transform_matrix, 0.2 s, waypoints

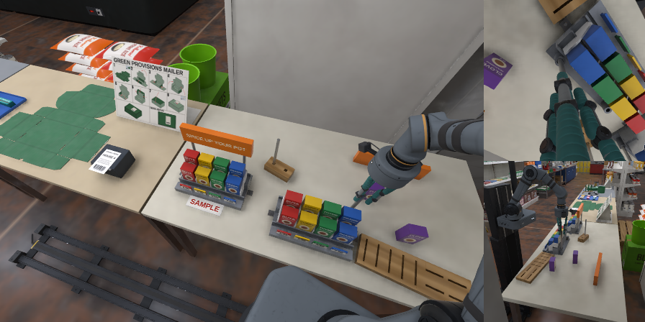R 478 43 188, 0 0 -100, -97 -24 0, 26. Base. Camera 2 207 817, 50 31 -81, 52 -85 0
matrix: 0.236 -0.972 0.000 0.478 -0.972 -0.236 0.002 0.043 -0.002 -0.001 -1.000 0.188; gripper: 0.026
base: 0.000 0.000 0.000

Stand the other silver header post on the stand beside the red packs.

stay
